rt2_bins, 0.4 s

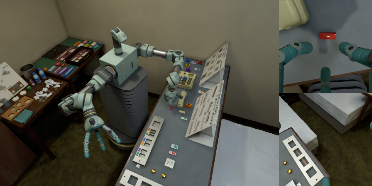R 485 -685 436, 76 -43 -49, -64 -63 -44, 142, tips 0 -82 147, 71 41 147, -71 41 147. L 487 23 63, 0 1 -100, 41 -91 -1, 49, tips 0 33 147, 28 -16 146, -28 -16 147. Base. Camera 876 -893 1182, -42 56 -71, 83 56 -6

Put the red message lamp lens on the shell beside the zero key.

0 128 129 129 128 128 128 0 128 128 128 128 128 128 128 128 128 128 127 125 128 128 128 166 128 128 128 128 128 128 128 128 128 128 128 128
